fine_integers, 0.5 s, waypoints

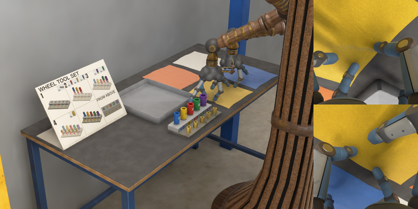R 411 -226 21, 0 0 -100, 98 -18 0, 54, tips 0 -37 179, 146 0 158, 0 37 179, -146 0 158. L 412 -21 21, 0 0 -100, -98 17 0, 53, tips 0 37 179, 146 0 157, 0 -37 179, -146 0 157. Base. Camera -778 1902 1166, 56 -69 -47, -78 -63 0
41134,-22555,2065,24087,20162,-33,5399,0,-3689,17893,14557,12,15789,-21,3670,17905,-14589,-33,15768,41197,-2101,2079,-20184,24046,-13,5349,0,3657,17921,14589,11,15735,-16,-3652,17893,-14588,-6,15728,0,0,0

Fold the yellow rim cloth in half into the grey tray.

41100,-22609,1586,24059,20204,-49,5408,0,-3693,17889,14583,13,15766,-21,3682,17901,-14618,-34,15783,41192,-2090,1563,-20185,24044,-25,5408,0,3641,17917,14597,12,15725,-16,-3642,17912,-14554,-6,15763,5,1,-1
